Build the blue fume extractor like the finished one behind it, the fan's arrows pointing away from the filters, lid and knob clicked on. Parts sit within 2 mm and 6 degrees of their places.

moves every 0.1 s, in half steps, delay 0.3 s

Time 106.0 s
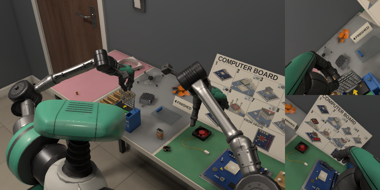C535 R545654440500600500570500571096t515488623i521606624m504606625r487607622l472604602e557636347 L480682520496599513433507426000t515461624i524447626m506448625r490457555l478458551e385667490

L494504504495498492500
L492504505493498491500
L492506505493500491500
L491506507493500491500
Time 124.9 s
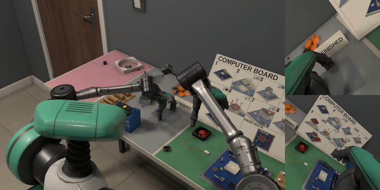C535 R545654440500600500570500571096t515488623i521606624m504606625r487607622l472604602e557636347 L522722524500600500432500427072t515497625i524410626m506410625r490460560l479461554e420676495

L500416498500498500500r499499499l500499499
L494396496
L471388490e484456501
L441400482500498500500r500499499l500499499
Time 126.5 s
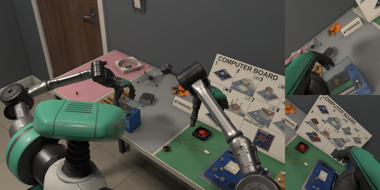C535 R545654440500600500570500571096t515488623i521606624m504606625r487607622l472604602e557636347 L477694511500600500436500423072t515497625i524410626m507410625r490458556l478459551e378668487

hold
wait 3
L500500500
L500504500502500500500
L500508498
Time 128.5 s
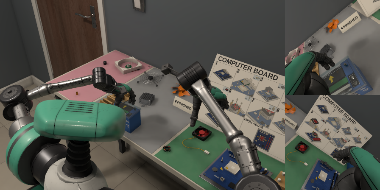C535 R545654440500600500570500571096t515488623i521606624m504606625r487607622l472604602e557636347 L477701511499600501436500423074t515498624i524409625m506409625r490458556l478459551e377670486

Lt500505500i500496500m500495500r500502502l501502502
Lr500501506l500502505
L500498500t500498500i500502500m500502500r500501509l500502508
L498484498t500491500i500509500m500509500
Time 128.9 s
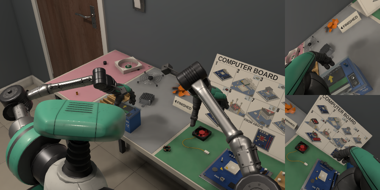C535 R545654440500600500570500571096t515488623i521606624m504606625r487607622l472604602e557636347 L477701511499600501436500423079t515500624i524406625m507406625r490458556l478459551e377670486

L496468496t500488500i500512500m500512500
L491470489t500489500i500510500m500511500
L485484481t500495500i500502500m500503500
L480496474t500501500i500501500m500501500
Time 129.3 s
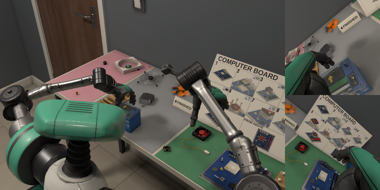C535 R545654440500600500570500571096t515488623i521606624m504606625r487607622l472604602e557636347 L477700511499600501436500423077t515500625i524407625m507407625r490460565l478461558e377670486

L478500472t500501500m500501500
L482506477t501490499i500506499m500506499r500500499l501499499
L487510483t500499500i500501500m500501500r500500501l501500500
L493516489t500499500i500501500m499500500r500500501
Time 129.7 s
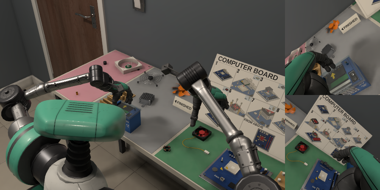C535 R545654440500600500570500571096t515488623i521606624m504606625r487607622l472604602e557636347 L474696508499600501436500423060t515491625i524415625m507415625r490460566l478461559e375669485

L496522496i500499500m500498500l500500501
L498524498
L498526498
L498534498i500499501
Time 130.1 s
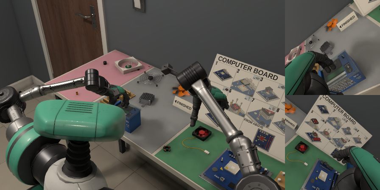C535 R545654440500600500570500571096t515488623i521606624m504606625r487607622l472604602e557636347 L471698504499600501436500423055t515488624i524418625m506418625r490460566l479461559e372669482

L498542500m500500501
L498542500
Lm500500502
L498540500
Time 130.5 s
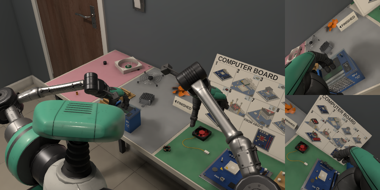C535 R545654439500600500570500571096t515488623i521606624m504606625r487607622l472604602e557635347 L471700504502600504437504423055t515488624i524418625m506418624r490460566l479461560e370669481

Lm501500502
L498538500t500502500i500498501m501498502
L498526500t500503500i500497501m501497502
L498510500i500496501
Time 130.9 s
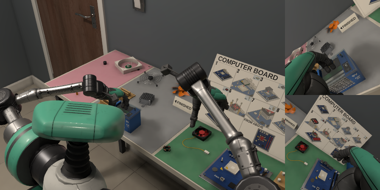C535 R545654439500600500570500571096t515488623i521606624m504606625r487607622l472604602e557636347 L471700504504600506437507423055t515488624i524418625m506418624r490460566l479461560e369669480

L500492502t500501500i500497501m501497502
L500472502
L500460500m500498501
L500460498i500501499m499501499
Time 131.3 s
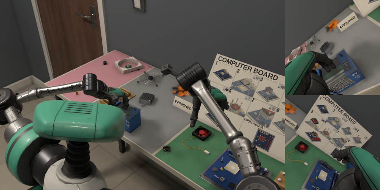C535 R545654440500600500570500571096t515488623i521606624m504606625r487607622l472604602e557636347 L470700504502600504436504423060t515491624i524416626m506416625r490460566l479461560e369669481

L500476498i500502499
hold
hold
hold
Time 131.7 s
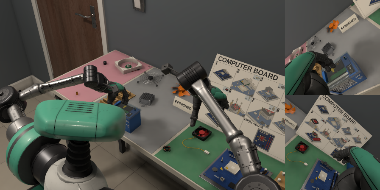C535 R545654440500600500570500571096t515488623i521606624m504606625r487607622l472604602e557636347 L470693504499600501436501423061t515491624i524415626m506415626r490460566l479461560e372668483

hold
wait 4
B501502500
B503508500
B507518500
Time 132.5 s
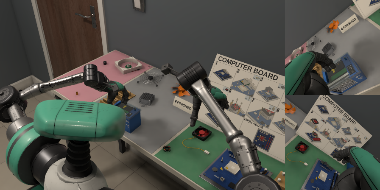C535 R545654440500600500570500571096t515488623i521606624m504606625r487607622l472604602e557635347 L471693504499600501436500423060t515491624i524416625m506415626r490460566l479461560e373668483

B512530500
B517541500
B521549500
L498504506 B524555500
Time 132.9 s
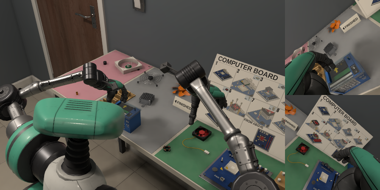C535 R544654443500600500570500571096t515488623i521606624m504606625r487607622l472604602e555636350 L469692507499600502436501423060t515491624i524416625m506415626r490460566l479461560e371668486

B525560500
B526563499
B526564499
B526562500
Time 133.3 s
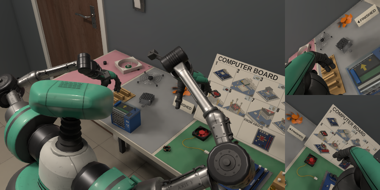C535 R535654465500600500570500571096t515488623i521606624m504606625r487607622l472604602e547636369 L460693529499600501436500423060t515491624i524416625m506415626r490460566l479461560e363668505

B524558500
B522552500
B518545500
B514536500
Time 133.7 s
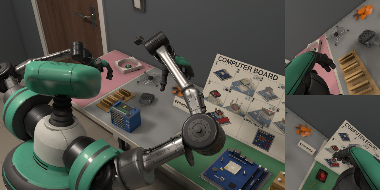C535 R523654492500600500570500571096t515488623i521606624m504606625r487607622l472604602e536636395 L449693555499600501436500423060t515491624i524416625m506415626r490460566l479461560e353668531

B510525500
B506513500
hold
hold
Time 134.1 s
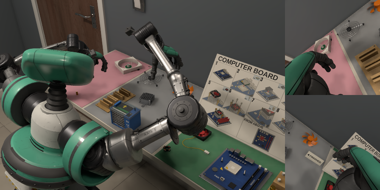C535 R516654509500600499570500571096t515488623i521606624m504606625r487607622l472604602e528636414 L442693573499600501436500423060t515491624i524416625m506415626r490460566l479461560e345668550

hold
hold
hold
hold
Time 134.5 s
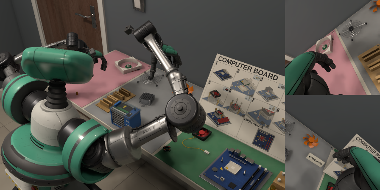C535 R516654510500600500570500571096t515488623i521606624m504606625r487607622l472604602e527635417 L442693574499600501436500423060t515491624i524416625m506415626r490460566l479461560e343668554

hold
hold
L500478506500498500500t500495500i500506500m500506500
L499460520500492500500t500489500i500512500m500511500
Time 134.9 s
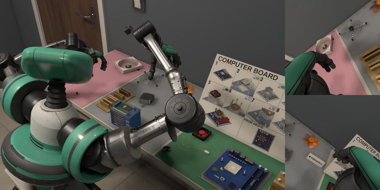C535 R516654511500600500570500571096t515488623i521606624m504606625r487607622l472604602e527636417 L441693575499600501436500423060t515491624i524416625m506415626r490460566l479461560e343668554

L500466554500478500500t500488500i500512500m500512500
L500490588500466500500t500491500i500505500m500506500
L499510618500456500500t500497500i500503500m500504500
L501520632500450500500t500501500i499500500m500501500
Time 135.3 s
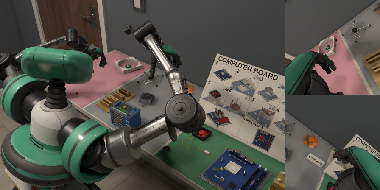C535 R516654511500600500570500571096t515488623i521606624m504606625r487607622l472604602e527636417 L441688577499600501439500421045t515484625i524425625m506423626r490460566l479461560e345668555

L500524638500446498500t500495499i499504500m500505499r500500499l500500499
L500524638502444498500t500498500i500501500m500501500l501500500
L498524636502446500500t500493499i500503500m500504499l500500499e570500525
L500526636502446500500t500501500i501499500m500499500l500500501e582496524
